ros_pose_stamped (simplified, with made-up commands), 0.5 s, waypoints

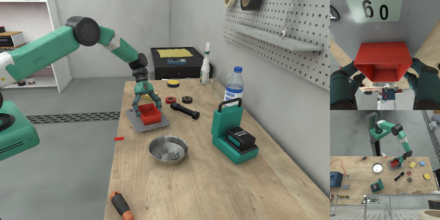R 620 -132 49, -22 -51 -83, 91 -41 0, 80, tips 18 -50 147, 18 46 146, -18 46 146, -18 -49 147. Camera 55 -778 539, 63 60 -49, 69 -72 1
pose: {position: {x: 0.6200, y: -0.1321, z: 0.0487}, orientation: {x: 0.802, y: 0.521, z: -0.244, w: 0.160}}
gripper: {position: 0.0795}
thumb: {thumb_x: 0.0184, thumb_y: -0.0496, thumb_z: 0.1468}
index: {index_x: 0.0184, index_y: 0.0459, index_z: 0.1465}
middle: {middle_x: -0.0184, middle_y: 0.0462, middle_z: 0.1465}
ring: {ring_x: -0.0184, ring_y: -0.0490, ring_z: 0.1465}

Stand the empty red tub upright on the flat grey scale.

pose: {position: {x: 0.6207, y: -0.1303, z: 0.0499}, orientation: {x: 0.802, y: 0.521, z: -0.243, w: 0.160}}
gripper: {position: 0.0909}
thumb: {thumb_x: 0.0183, thumb_y: -0.0577, thumb_z: 0.1468}
index: {index_x: 0.0184, index_y: 0.0554, index_z: 0.1470}
middle: {middle_x: -0.0184, middle_y: 0.0551, middle_z: 0.1469}
ring: {ring_x: -0.0184, ring_y: -0.0572, ring_z: 0.1468}
